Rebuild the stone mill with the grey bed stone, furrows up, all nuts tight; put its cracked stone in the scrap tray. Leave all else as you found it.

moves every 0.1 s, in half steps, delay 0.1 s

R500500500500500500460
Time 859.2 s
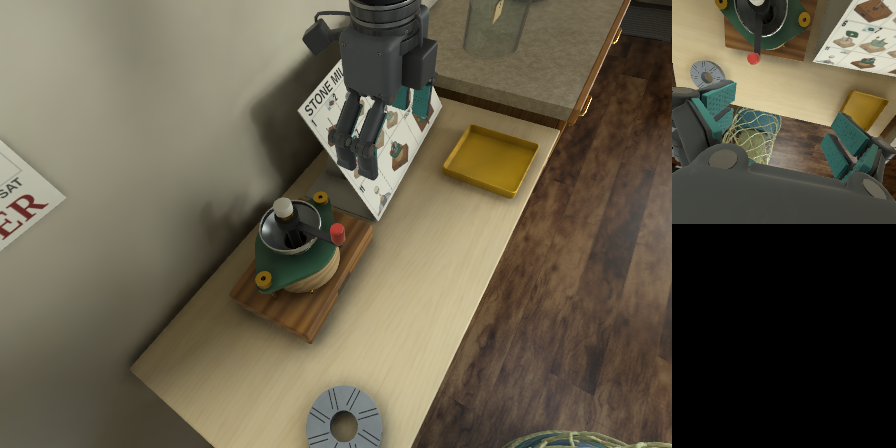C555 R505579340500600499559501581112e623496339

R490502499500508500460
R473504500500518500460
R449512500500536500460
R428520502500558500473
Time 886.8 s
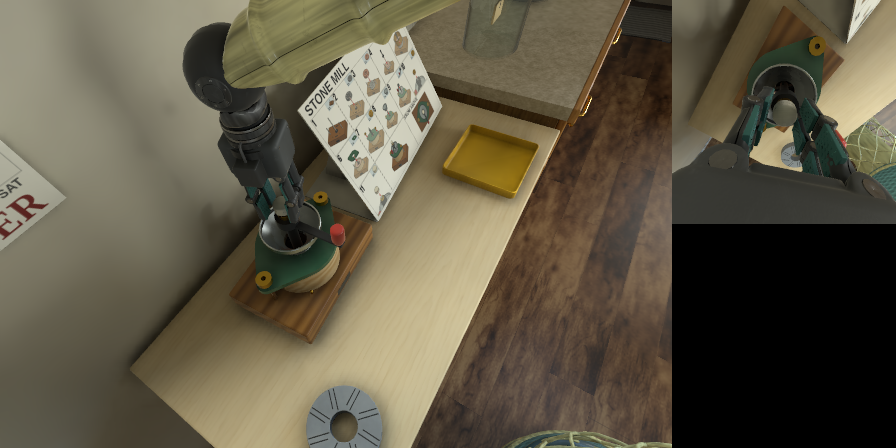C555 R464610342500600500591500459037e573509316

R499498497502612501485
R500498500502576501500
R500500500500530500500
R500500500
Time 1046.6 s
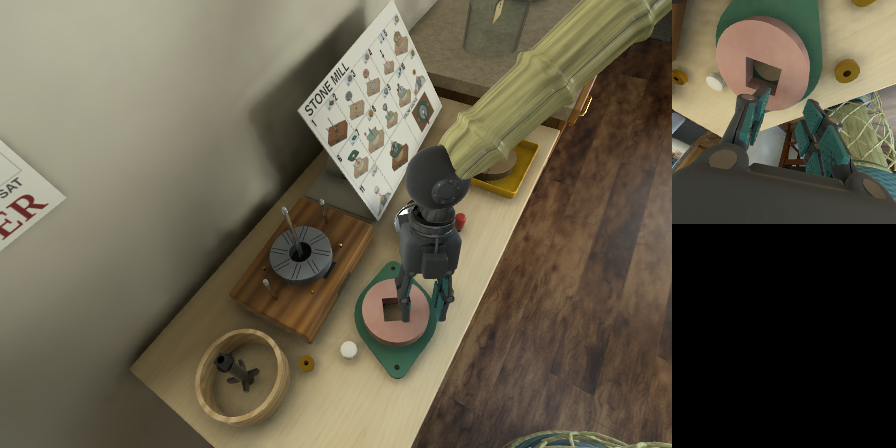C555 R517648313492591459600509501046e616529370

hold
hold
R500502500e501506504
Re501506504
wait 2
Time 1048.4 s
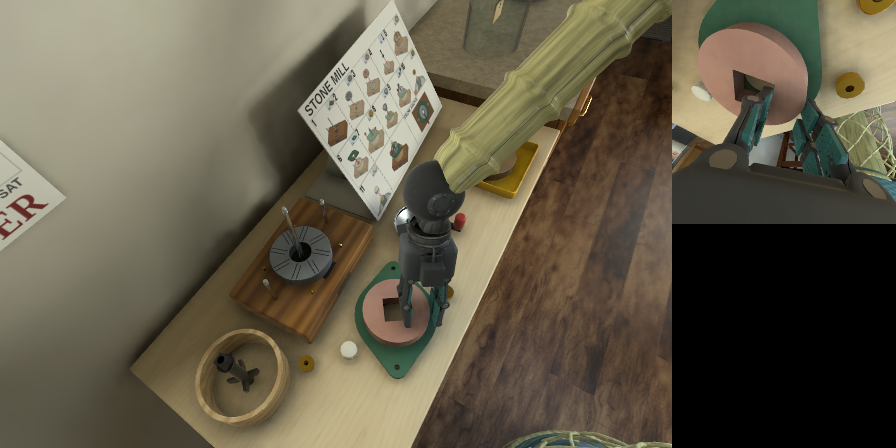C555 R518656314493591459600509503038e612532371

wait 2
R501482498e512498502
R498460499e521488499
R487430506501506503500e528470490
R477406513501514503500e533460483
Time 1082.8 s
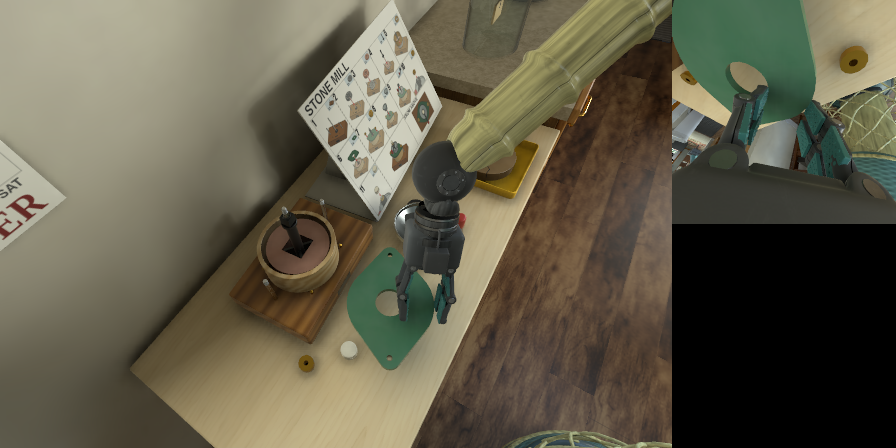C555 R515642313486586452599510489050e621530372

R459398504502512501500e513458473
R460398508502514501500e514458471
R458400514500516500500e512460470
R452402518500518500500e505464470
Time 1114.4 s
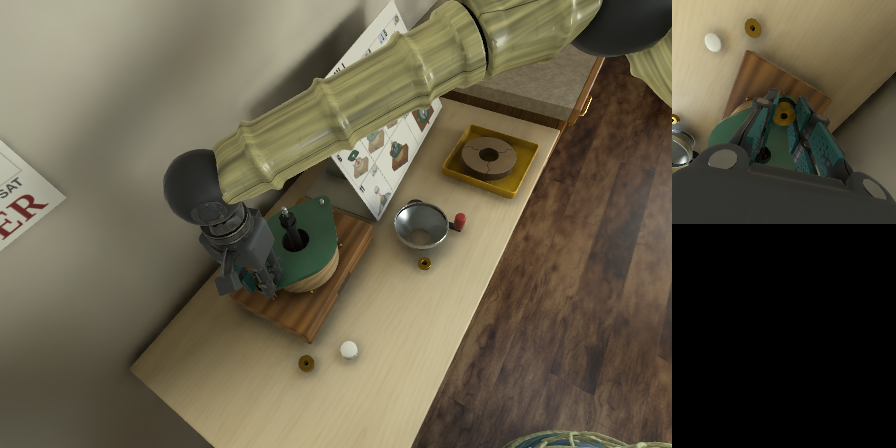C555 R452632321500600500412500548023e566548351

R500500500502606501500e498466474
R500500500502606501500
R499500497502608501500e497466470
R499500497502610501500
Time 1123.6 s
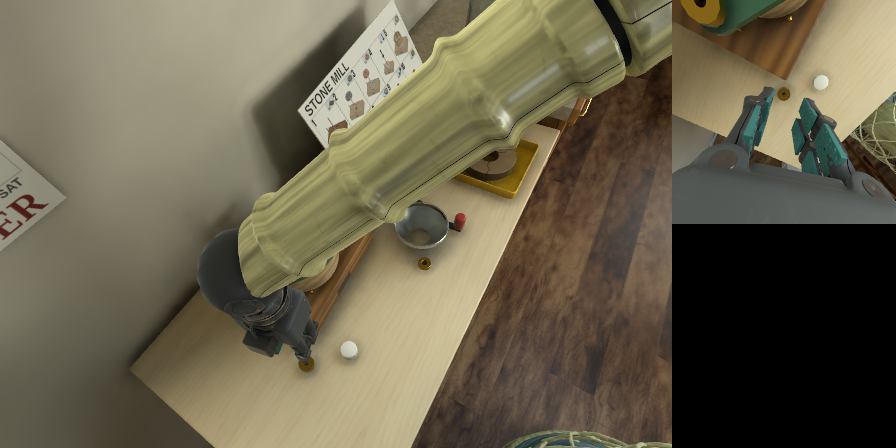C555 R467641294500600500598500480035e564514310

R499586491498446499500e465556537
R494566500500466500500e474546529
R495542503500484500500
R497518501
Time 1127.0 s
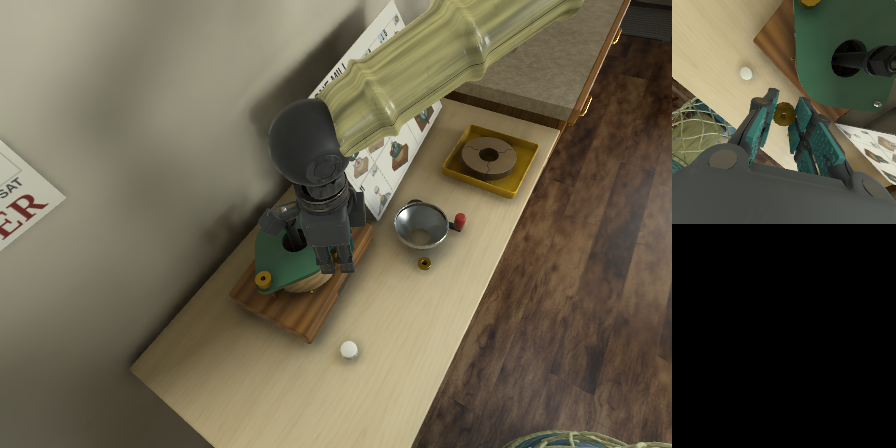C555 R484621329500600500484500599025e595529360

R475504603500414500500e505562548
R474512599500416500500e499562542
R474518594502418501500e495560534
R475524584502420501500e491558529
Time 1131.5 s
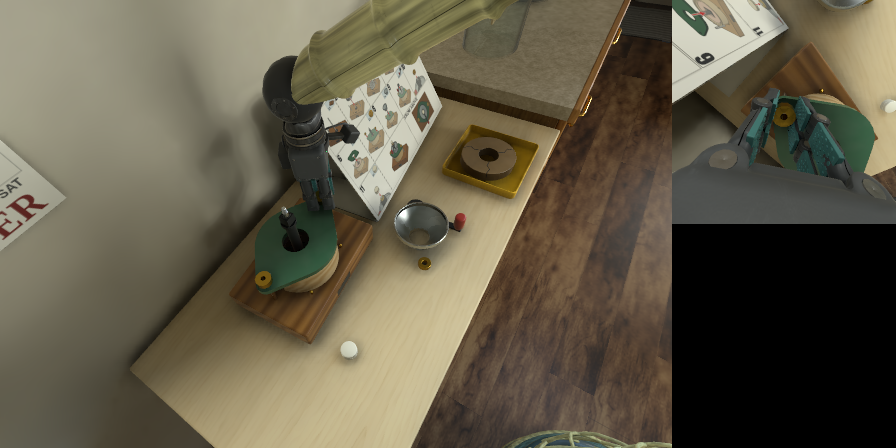C555 R475632363500600500502500400024e576516331

R501498498500500500500
hold
hold
hold
R501498498500500500510
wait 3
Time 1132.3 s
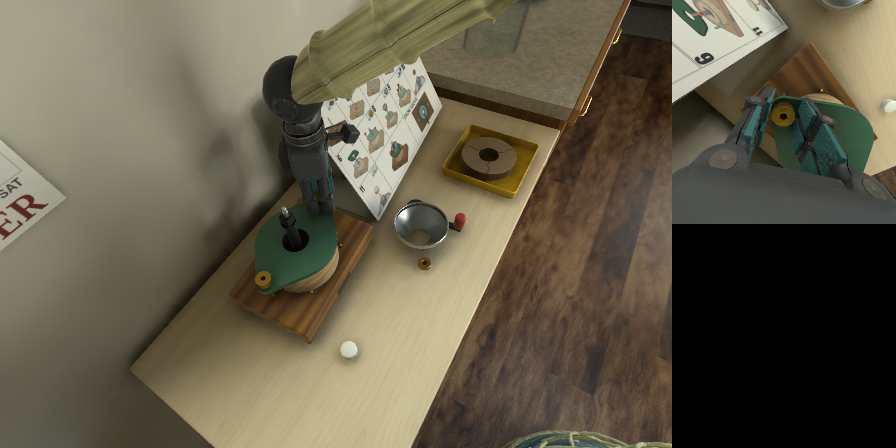C555 R475632362500600500502500400034e576516331

hold
R500500500500470500500
R500498500500426500500e521514540
R502498501500402500500
R501500503500396500500e527526559
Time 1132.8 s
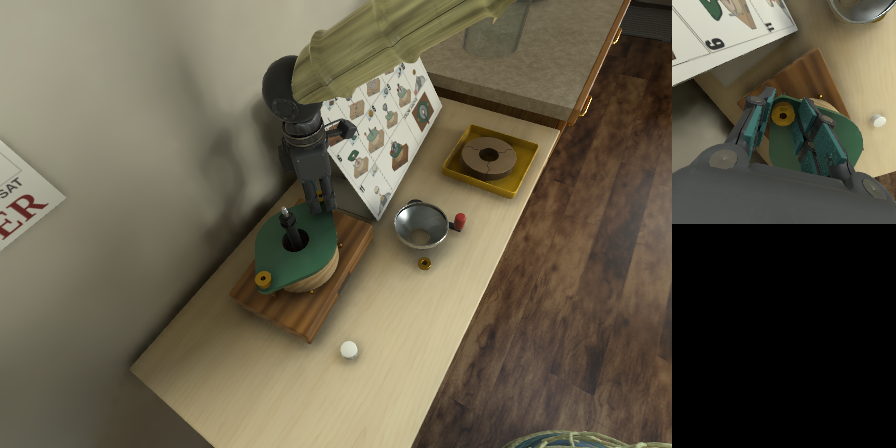C555 R475632362500600500537500407034e579518338

R498498499500394500500
R499500497498394499500e524534556
R501502498499394497500
R500500500500394500500e520534549
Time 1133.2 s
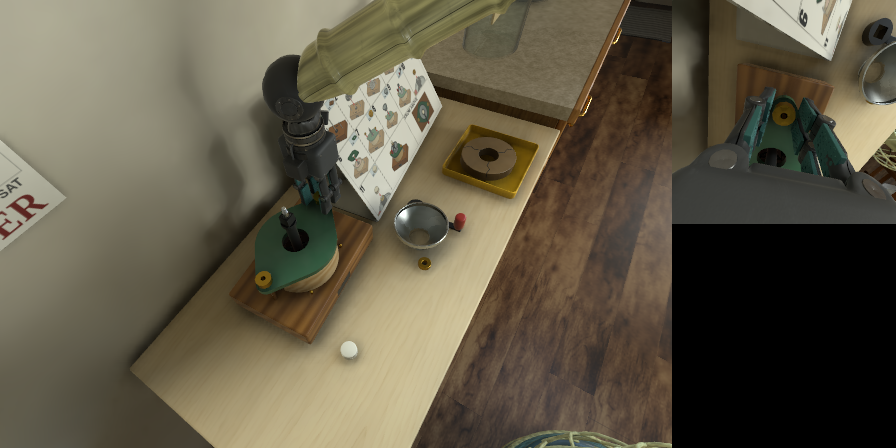C555 R476632362500600500593500463034e584525349

R498500499500394500500
R500500500500394500500e517538545
R500502500498394499500
R500500500498394499500e515538538
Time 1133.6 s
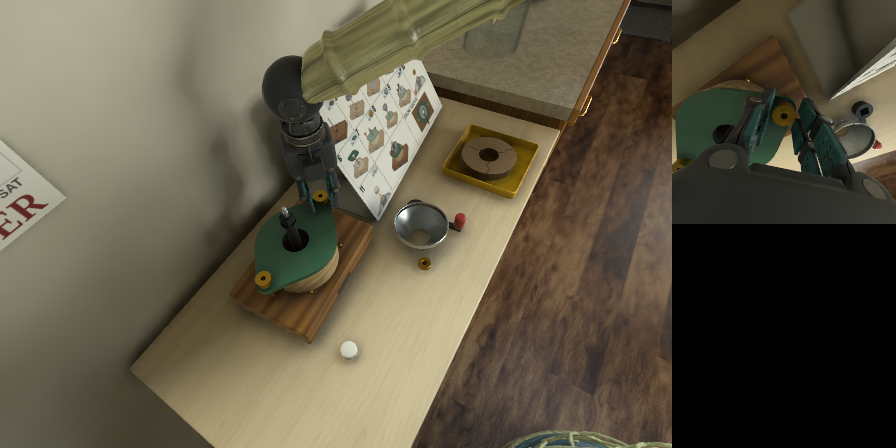C555 R476632363500600500591500542034e588533359

R499500497500394500500
R499500497500394500500e511536531
R499500497500396500500
R500502500501396498500e508536528
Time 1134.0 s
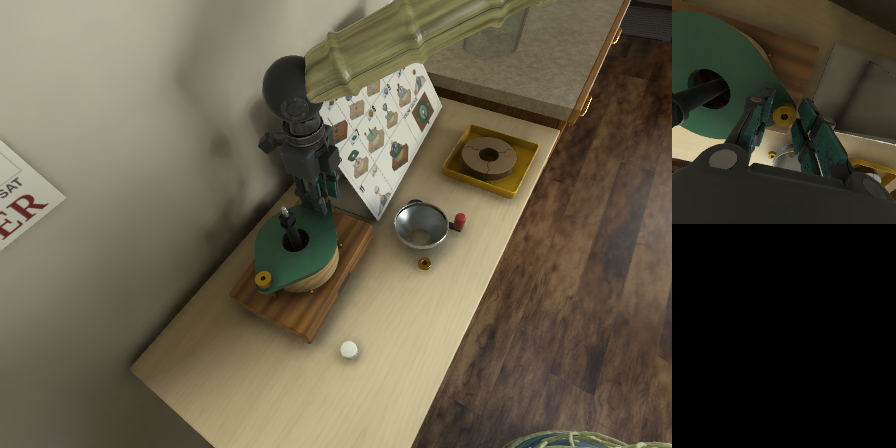C555 R475632363500600500533500594034e591540366

R500500500501394498500
R501502498498394499485e507534523
R501500498498422499500
R500500500500464500500
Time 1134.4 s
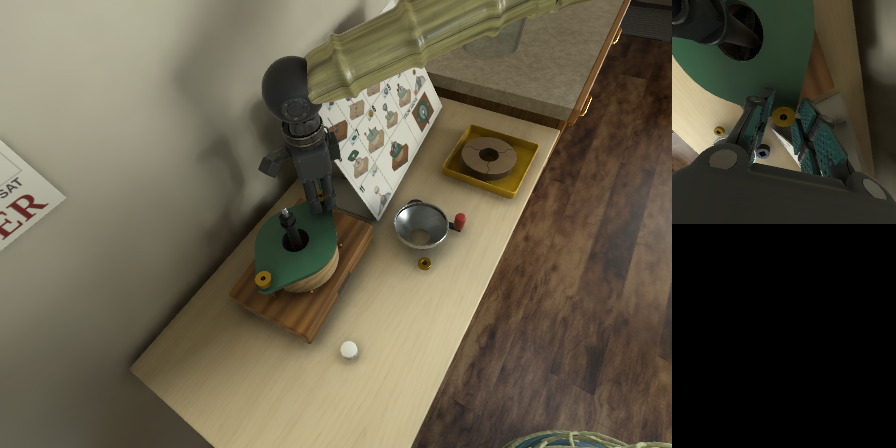C555 R476633363500600500457500590031e592547371

hold
hold
R498498499500530500495e499496497
R498498499500572500500
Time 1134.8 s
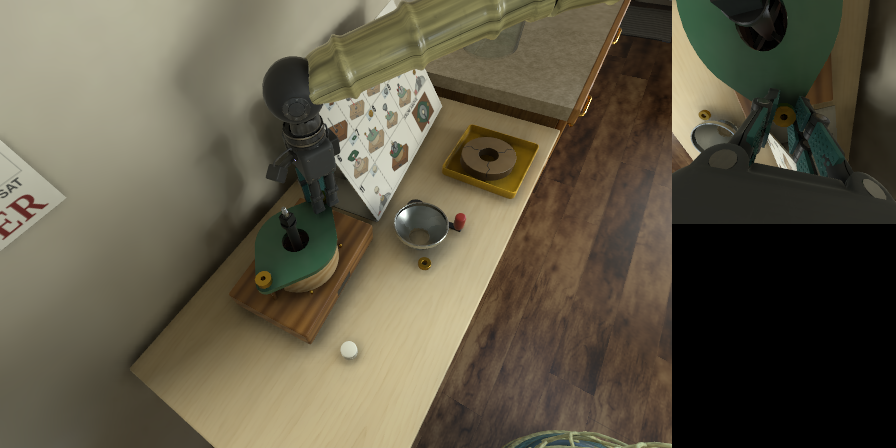C555 R476633363500600500452500588023e592547371

R498498499502600501500e494470479
R498498499502608501500
R498498499502608501500e492464472
R498498499502608501500
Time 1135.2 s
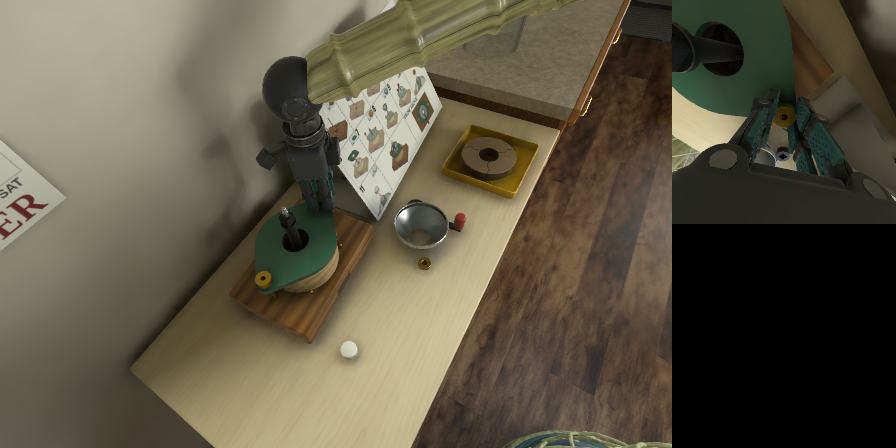C555 R476633363500600500523500597023e590540366

R498498499502608501500e491464470
R498498499502606501500
R500498500502606501500e486462464
R500498500502608501500
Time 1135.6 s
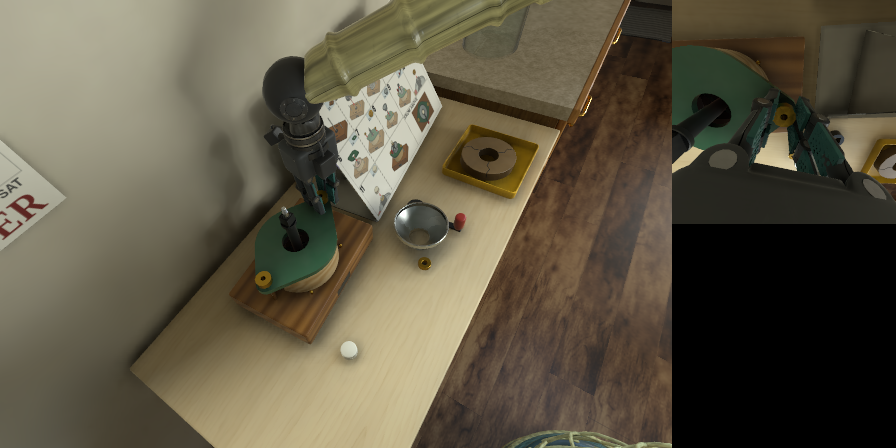C555 R476633363500600499586500551023e588533359

R500498500502608501500e484464459
R498498499502606501500
R500498500502606501500e480464451
R501498498502606501500
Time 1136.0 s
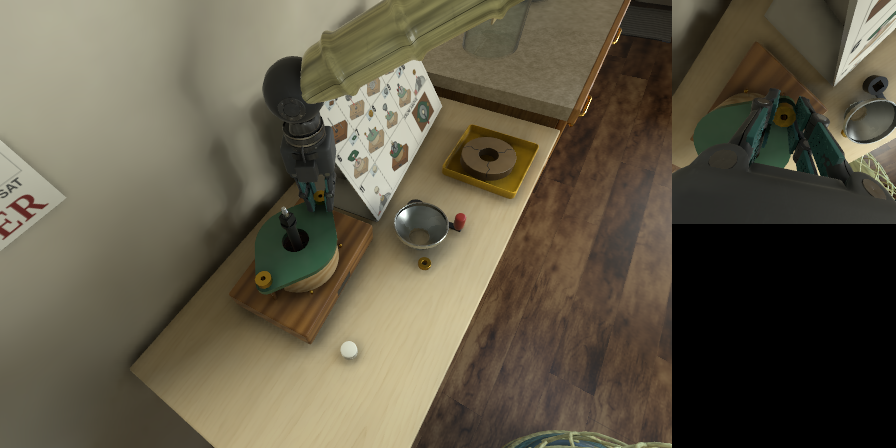C555 R475633363500600499596500472023e584525349

R501498498502606501500e477468448
R501498498503606499500
R501498498503606499500e472472443
R501498498502606501510
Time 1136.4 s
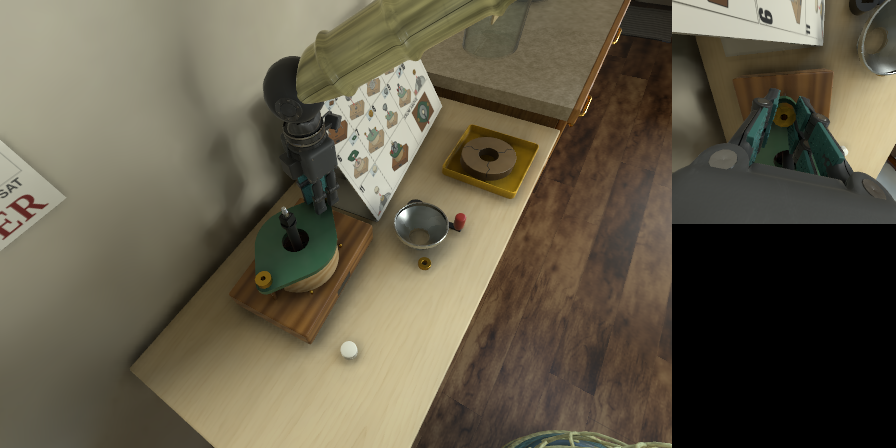C555 R475633363500600499547500411023e579519338

R501498498502578501500
R501498498503534499500
R500500500
hold
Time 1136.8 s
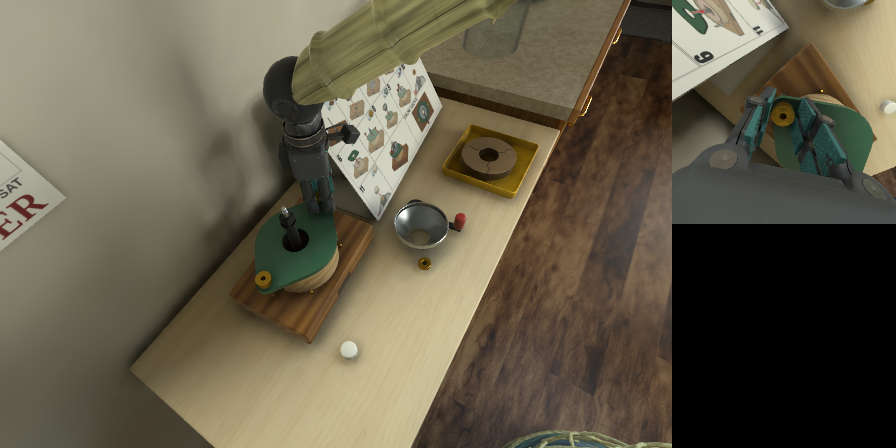C555 R475632362500600500503500400033e576516331

R500500500500472500500e512508523
R501500498500428500500
R502500501498400499500
R499500502498394499500e527528559
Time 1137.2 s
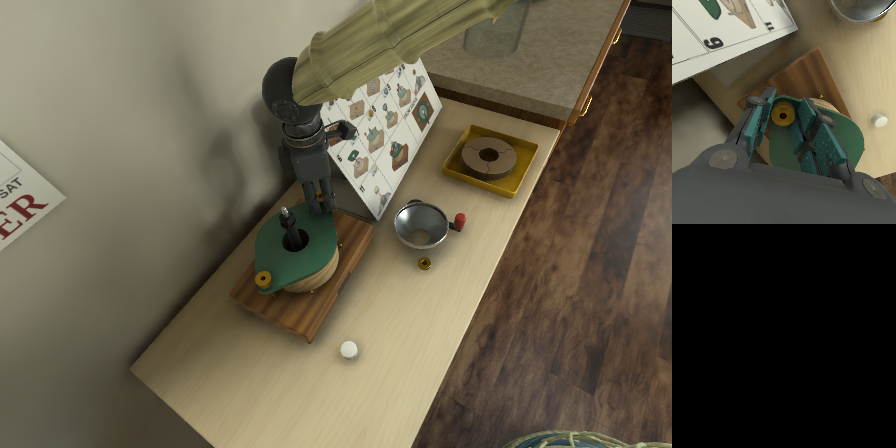C555 R476633362500600500537500407033e579519338

R498500499500394500500e527532559
R499500497500396500500
R501498498498396499500e521534551
R500500500498394499500
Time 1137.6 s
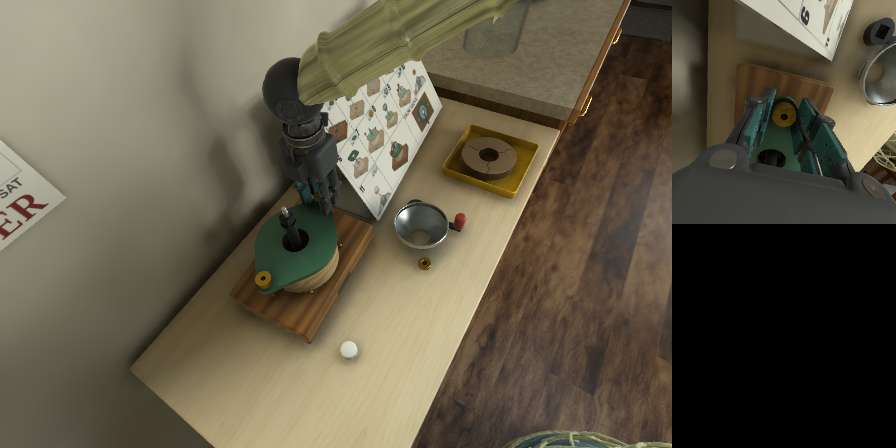C555 R475632362500600500593500462033e585526350

R499502502500394500500e519536546
R500500500500394500500
R501498498500394500500e517536539
R499500497500394500500
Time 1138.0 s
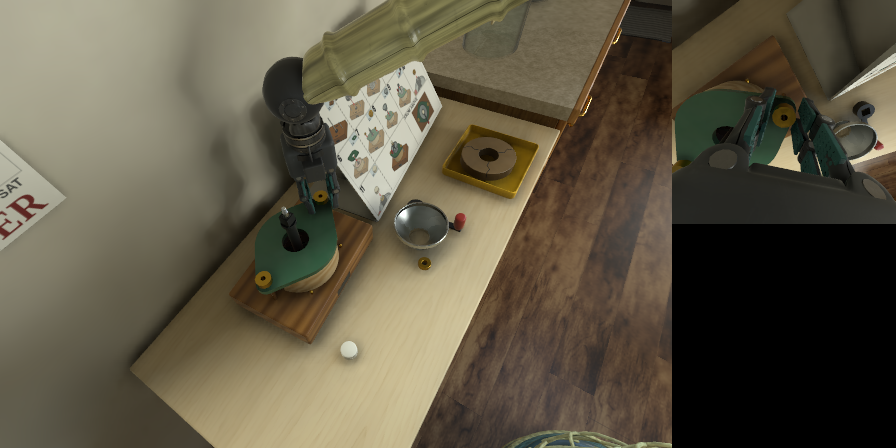C555 R475632363500600500591500541033e589533360

R500500500500394500500e512538535
R500500500501394498500
R500500500501394498500e508536528
R501500498498394499500
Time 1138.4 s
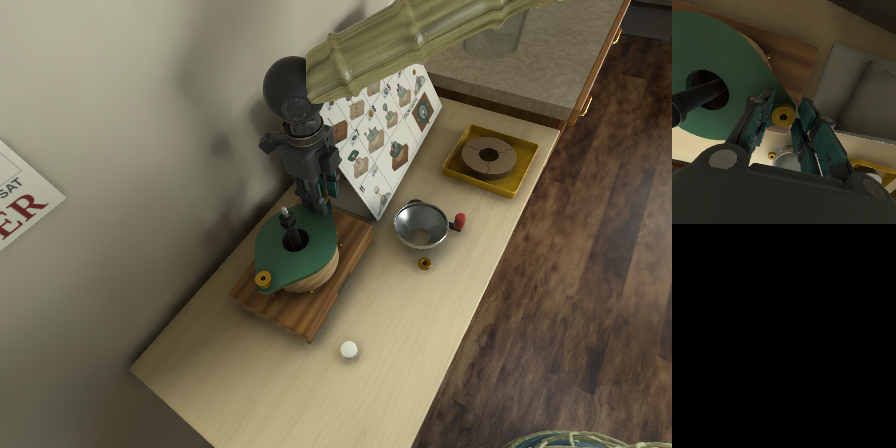C555 R476633363500600501533500594033e591541366

R500500500498394499500e508534526
R500500500500394500486
R501500498500422500500e505524516
R499500497500464500500
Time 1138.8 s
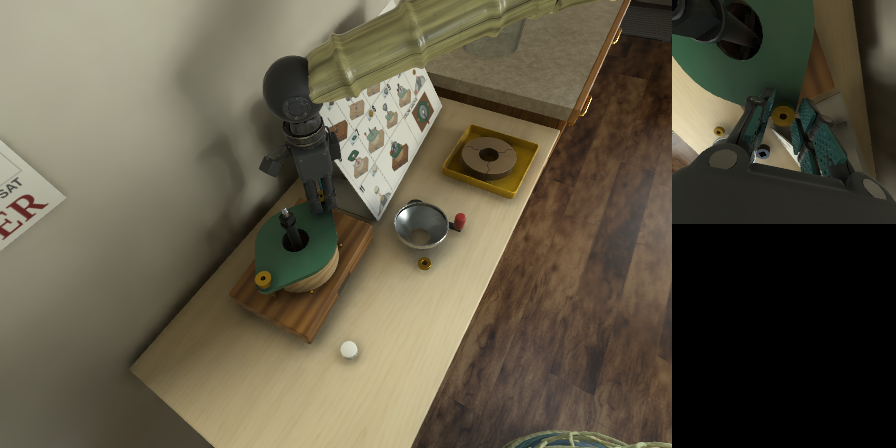C555 R476633363500600500457500590028e592547371

hold
hold
R498500499500530500495
R498500499500574500500e494478486
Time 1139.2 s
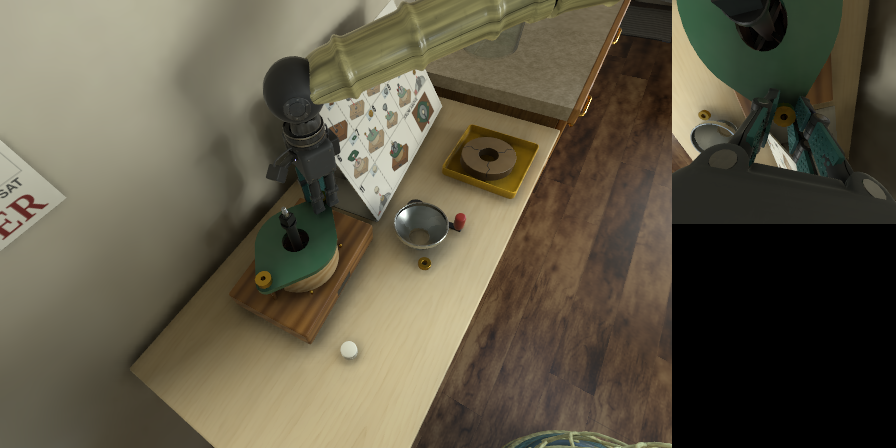C555 R476633363500600500452500588023e592547371

R498500499502600501500
R498500499502606501500e493468477
R498500499500608500500
R500500500500608500500e490466472
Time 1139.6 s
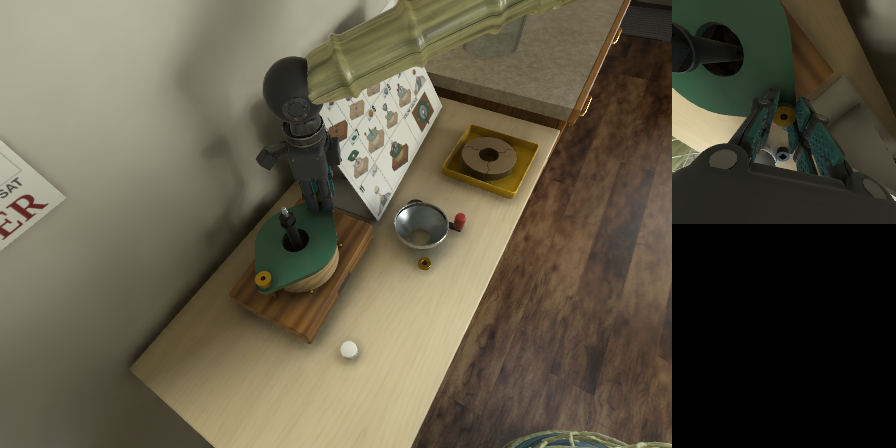C555 R476633363500600500523500597023e591541366

R500500500502606501500
R498500499502606501500e487466468
R498500499502606501500
R498500499502606501500e485466463
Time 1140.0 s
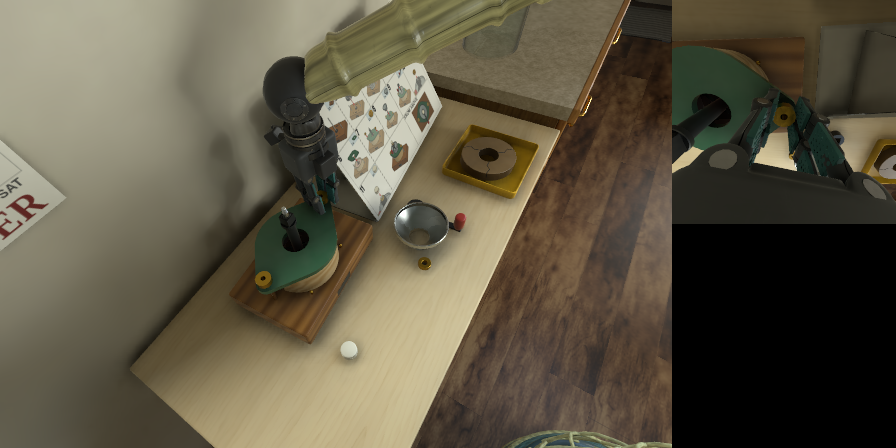C555 R476633363500600500586500550023e588533359

R501500498502606501500
R500500500500606500500e483464457
R501500498500606500500e479466453
R501500498502606501500e478466451
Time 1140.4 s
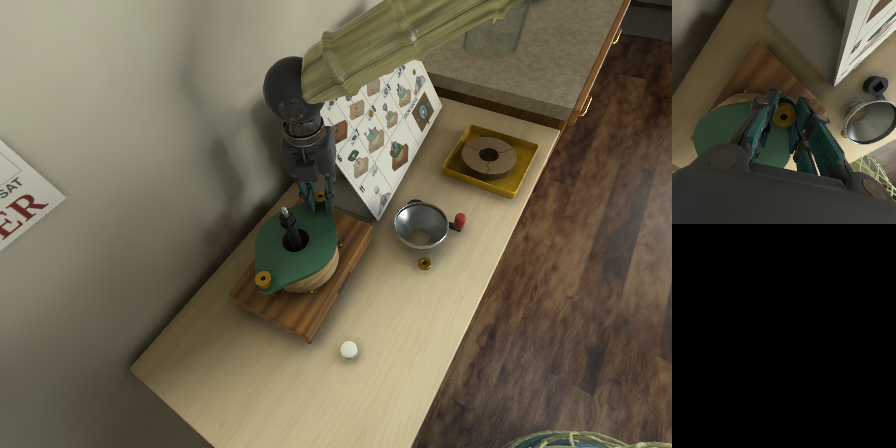C555 R475633363500600499596500473023e585525350

R501500498503606499500
R501500498503608499500e474470445
R501500498502608501500
R501500498500606500500
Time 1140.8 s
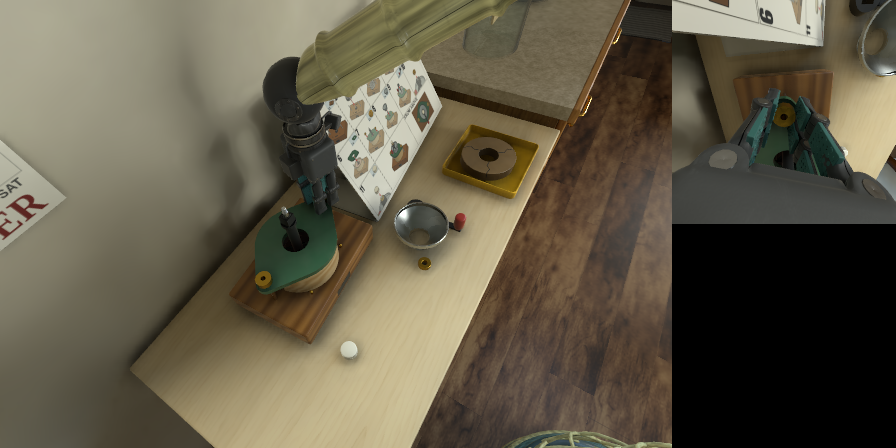C555 R475633363500600500546500411023e579519338

R501500498500578500500e477484455
R501500498503534499500
hold
hold
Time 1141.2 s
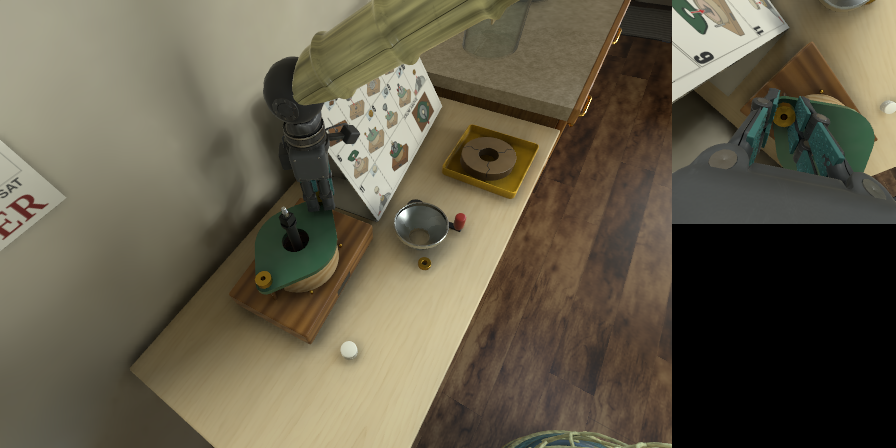C555 R475633363500600500502500400023e576517332

R501500498500500500510
hold
hold
hold
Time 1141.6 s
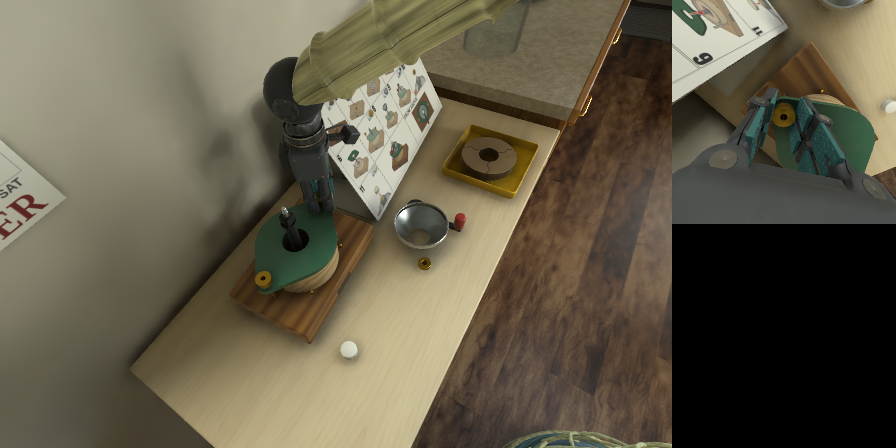C555 R475633362500600500502500400033e577517332

R500498500500488500500
R500498500500450500500e513510532
R500500500500412500500
R499502502500396500500e527528559
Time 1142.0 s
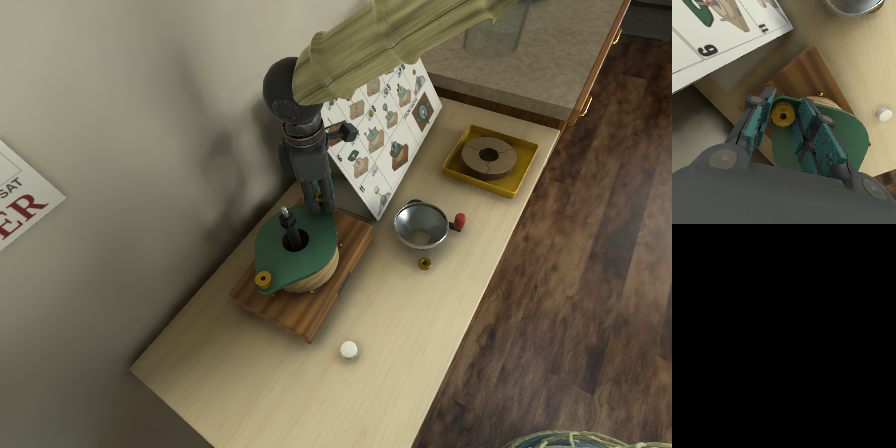C555 R475633362500600500528500404033e579518338

R500500500500394500500
R500500500500394500500e524532554
R498498499500394500500
R500500500499396497500e519536550
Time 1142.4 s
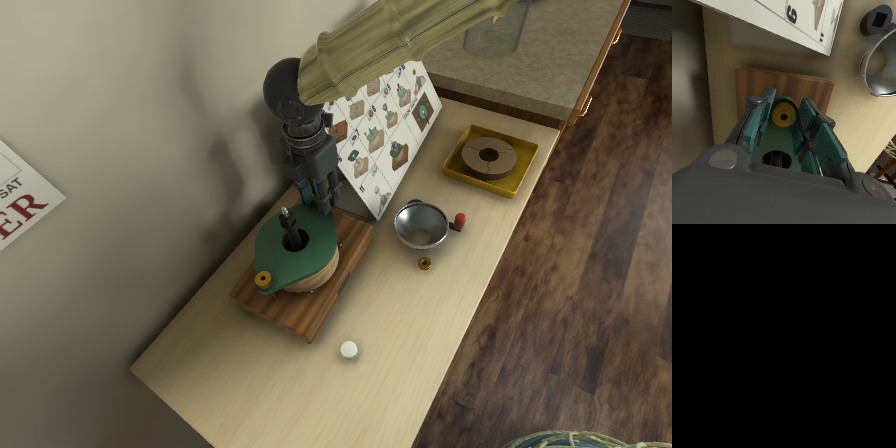C555 R475633363500600500589501454033e584525349

R500500500499394497500
R500500500498394499500e519536544
R501500498500394500500
R501500498500394500500e515538537
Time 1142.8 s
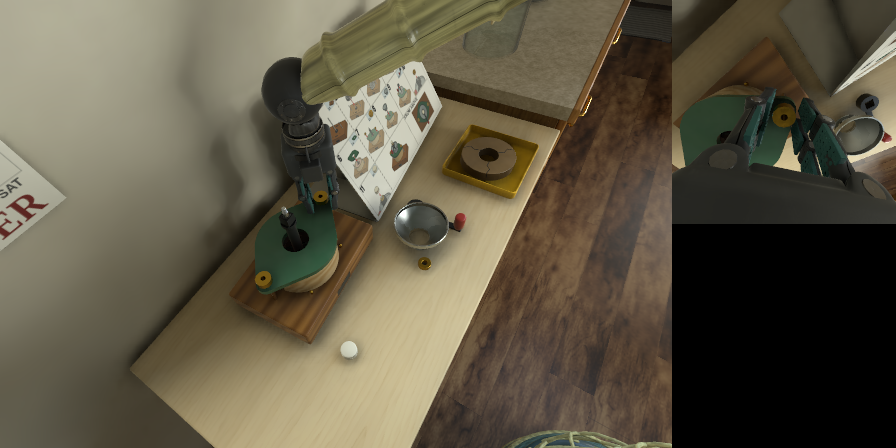C555 R475633363500600500595500532033e588533359

R498500499500394500500
R500502500498394499500e510538533
R500500500498396499500
R501500498500396500500e510534528
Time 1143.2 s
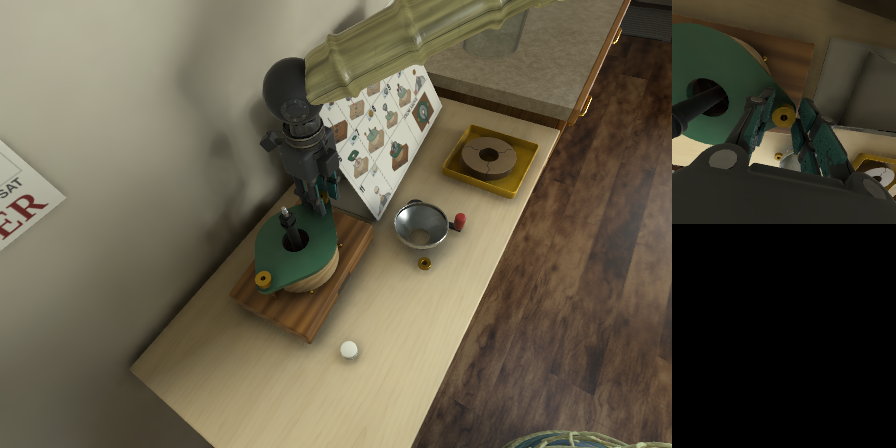C555 R476633363500600500542500591033e591541366

R499498497500394500500
R501500498500394500500e505534523
R500500500500404500486
R500500500500442500500
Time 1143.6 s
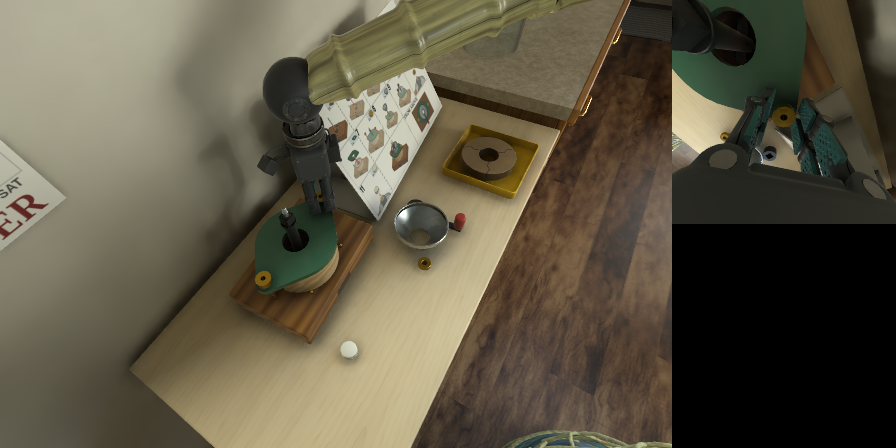C555 R476633363500600500465500594033e592547371

hold
R498498499
R498498499500512500500
R498498499500550500495e496490492
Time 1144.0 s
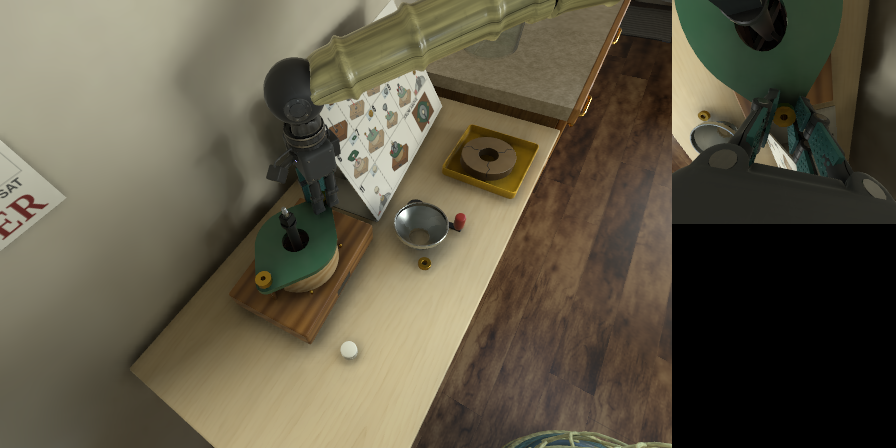C555 R476633363500600500451500587023e592548371

R498498499500588500500
R498498499500604500500e492470479
R498498499502608501500
R498498499502610501500e492466474
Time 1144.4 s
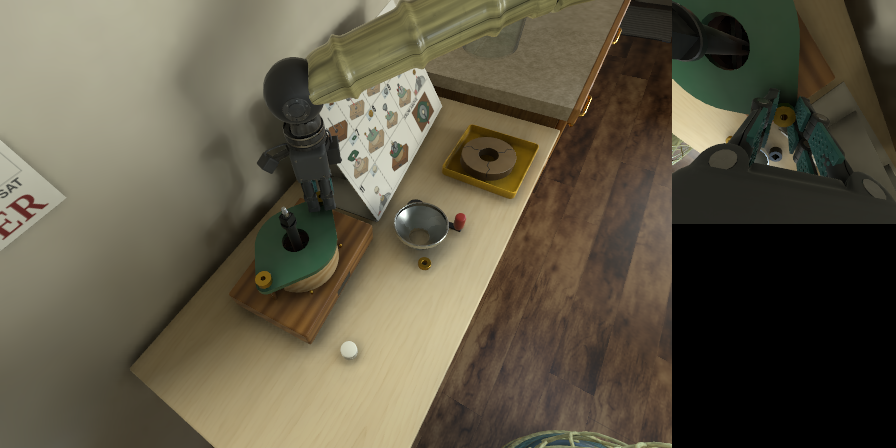C555 R476633363500600500512500599023e591542367

R498498499502608501500
R498498499502608501500e489464469
R498498499502608501500
R498498499502606501500e486462464
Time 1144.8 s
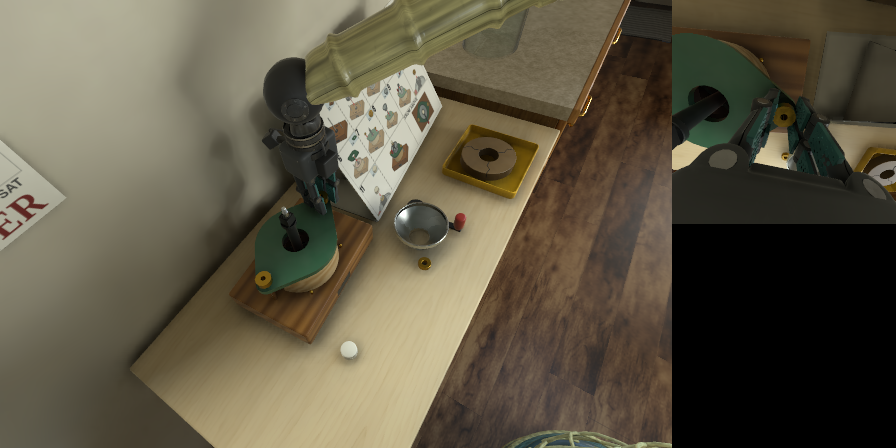C555 R476633363500600500581500559023e589535361

R500498500502606501500
R500498500502608501500e484462457
R499498497502608501500
R499498497502606501500e479466453
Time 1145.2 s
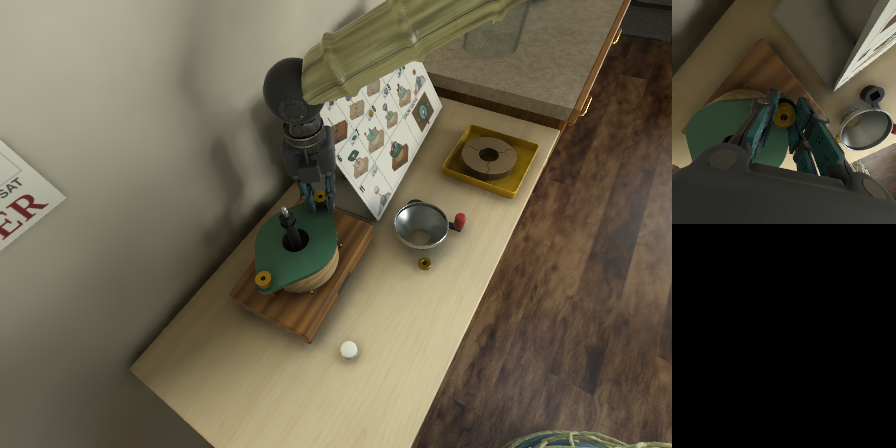C555 R476633363500600500598500482023e585527352

R499498497502606501500
R501498498502606501500
R501498498502606501500e476470446
R501498498502606501500
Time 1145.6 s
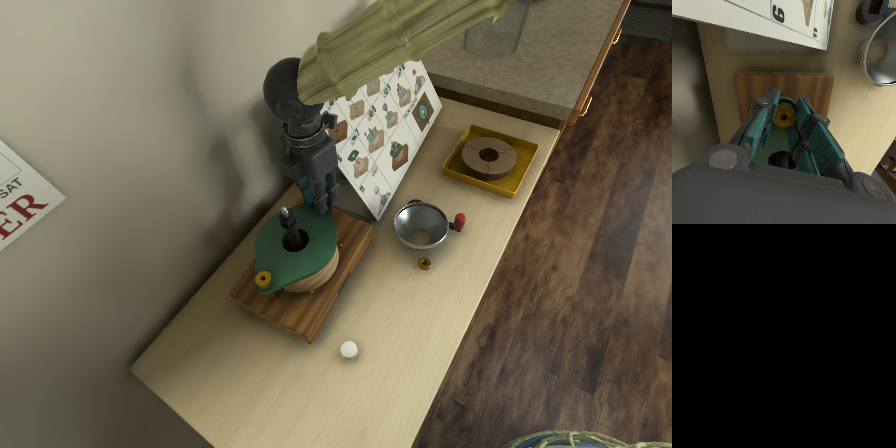C555 R475633363500600500555500416023e580520341

R501498498502596501510
R501498498503556499500e483488467
R500498500501518498500
R501500503500502500500
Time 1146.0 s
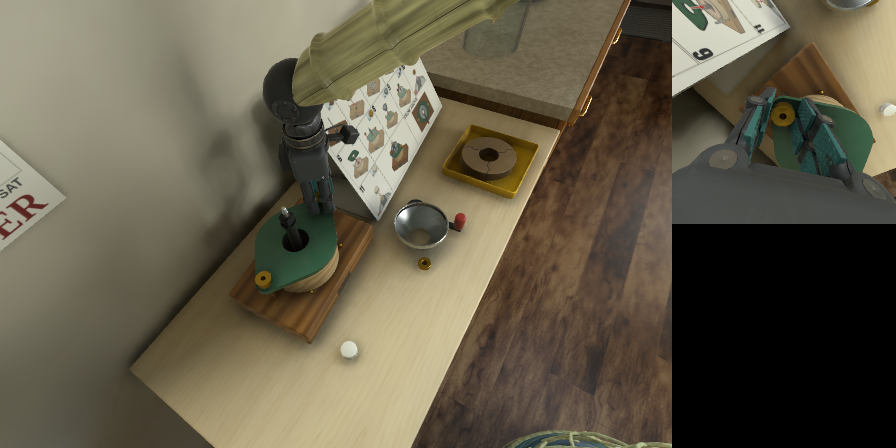C555 R475633362500600500503500400033e577517334

R501500503500490500500
R499498497500450500500
R499500497500412500500e523520547
R500502500500396500500
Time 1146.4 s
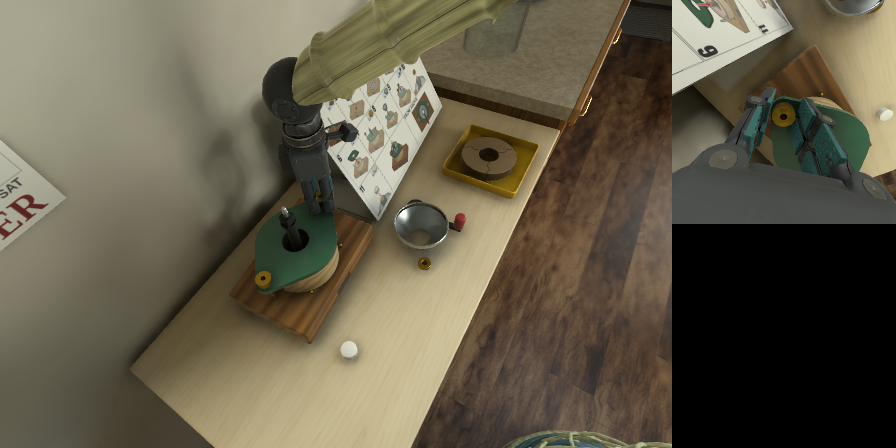C555 R475633362500600500528500404033e579519339

R501502503500394500500e526530557
R501500498498394499500
R501498498498394499500e523534552
R500500500500394500500
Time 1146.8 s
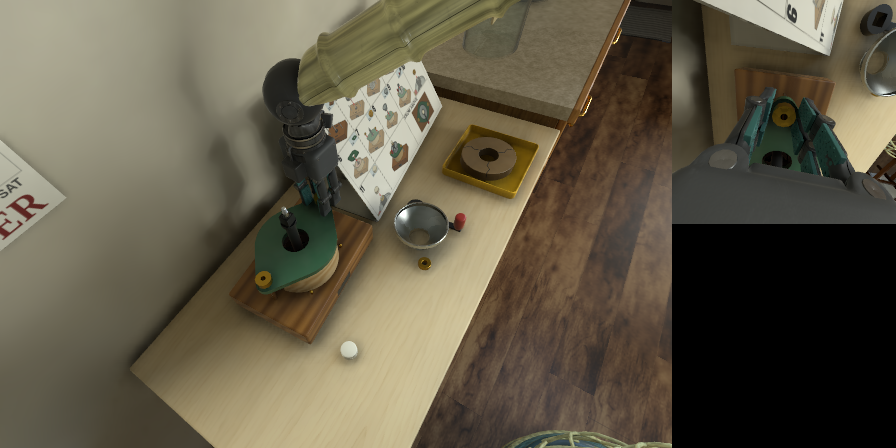C555 R475633362500600500589500454033e585526350

R500500500500394500500e519536546
R498500499500394500500
R500500500498394499500e514538540
R501500498499394497500
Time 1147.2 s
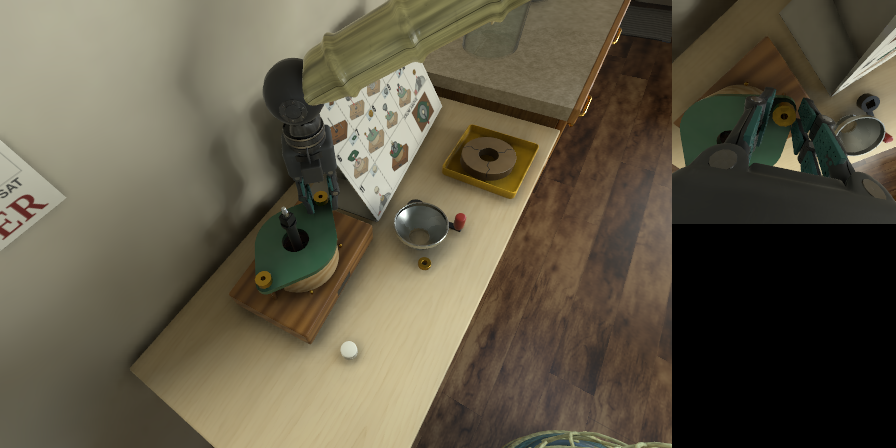C555 R475633363500600500595500532033e588534360

R500500500500394500500e512536533
R499500497500394500500
R500500500500396500500e511536531
R500500500500396500500
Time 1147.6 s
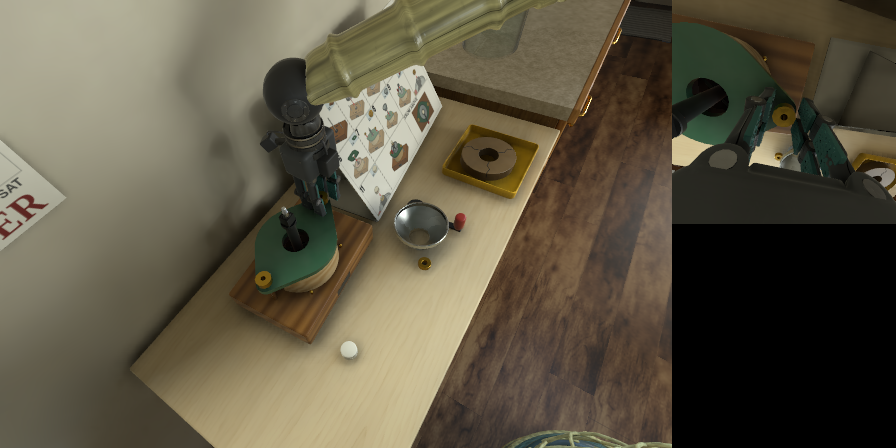C555 R476633363500600500542500591033e591541366

R500500500500394500500e508536526
R501500498501394498500
R500500500499404497486e505530518
R499500497498442499500
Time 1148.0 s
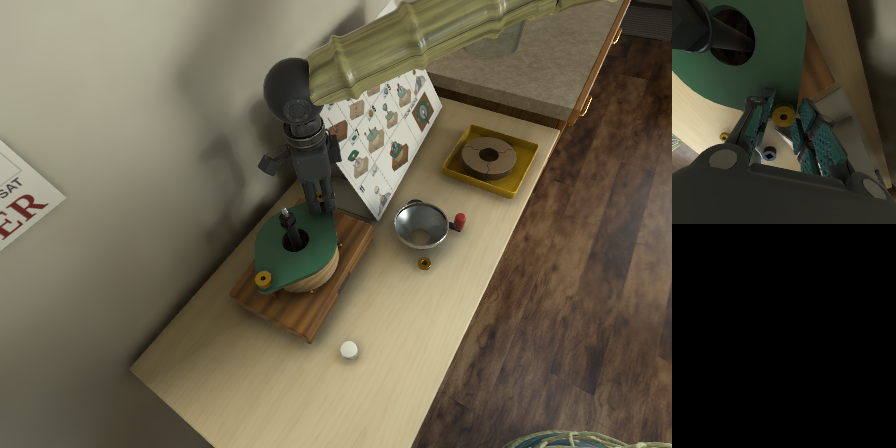C555 R476633363500600500465500594033e592548371

hold
hold
R500500500500512500500
R500500500500550500495
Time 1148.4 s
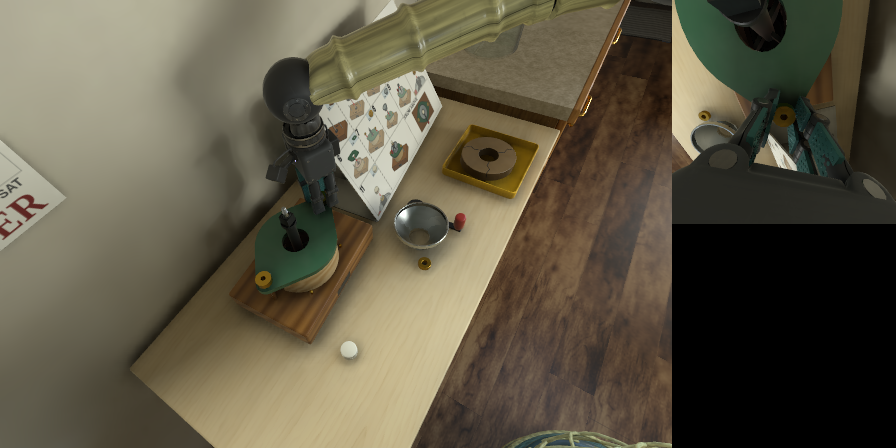C555 R476633363500600500451500587023e592548372

R500500500502588501500e495476484
R498500499502604501500
R499500497502606501500e493468477
R501500498502606501500
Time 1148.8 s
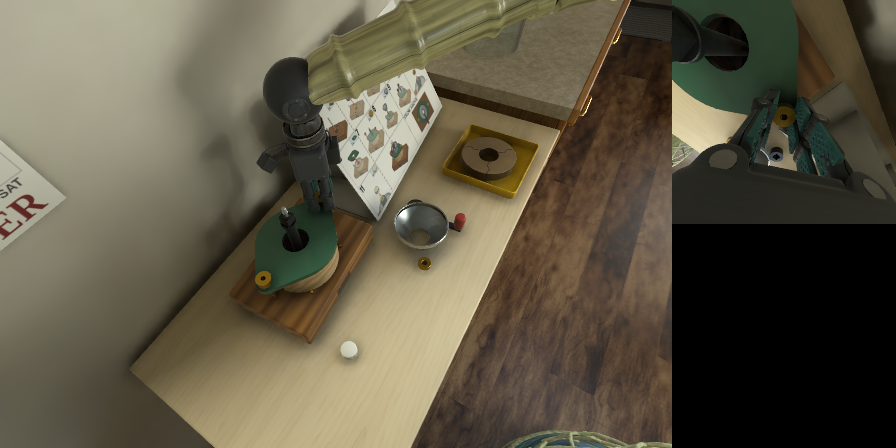C555 R476633363500600500514500599023e591543367

R501500498502606501500e490466474
R501500498500606500500
R501500498500606500500
R501500498500606500500e485464463
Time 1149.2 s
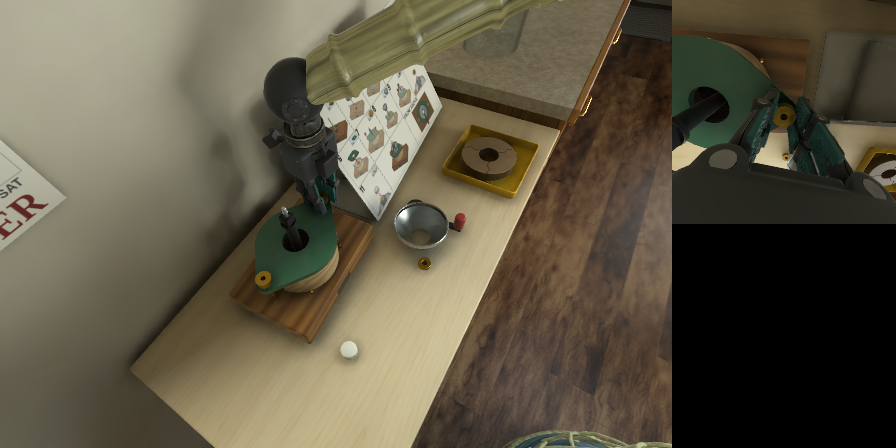C555 R476633363500600499581501559023e589535361

R499500497503606499500e484468465
R499500497503606499500
R499500497500606500500
R501500498500606500500e481468454
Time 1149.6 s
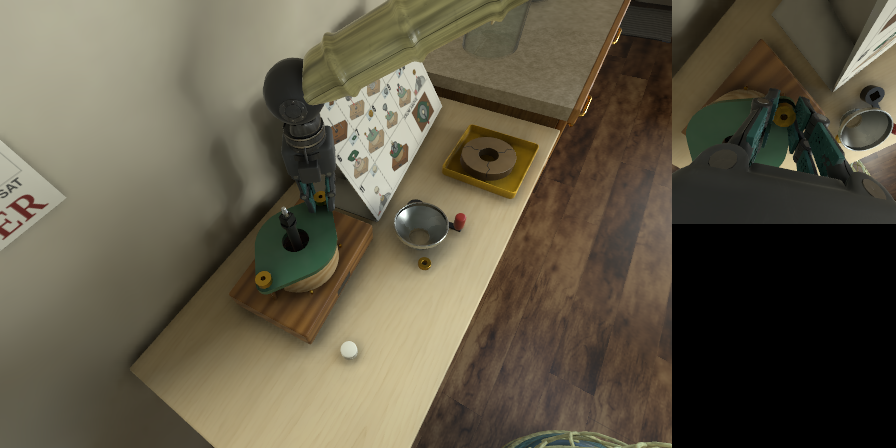C555 R476633363500600500598500482023e585527352

R501500498502606501500
R501500498502606501500e476470450
R499500497501606498500
R501500498500606500500e472472445
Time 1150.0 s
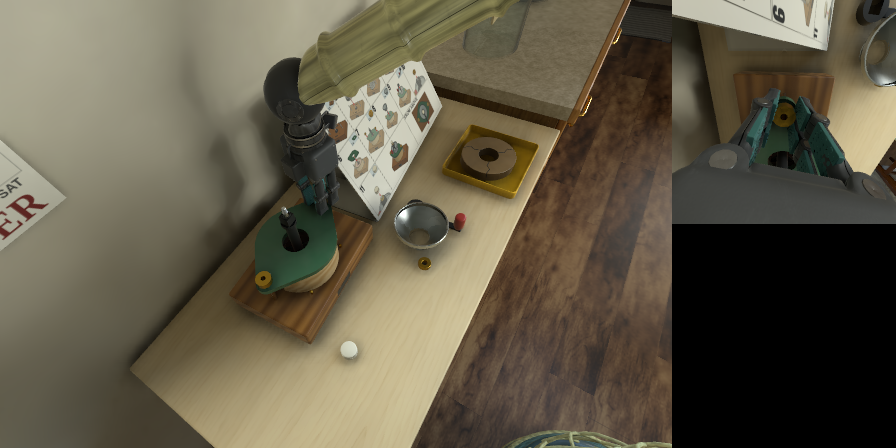C555 R475633363500600500555500417023e581521341

R501500498502596501500
R501500498503556499500e483488467
R501498498503518499500
R501498498500502500500
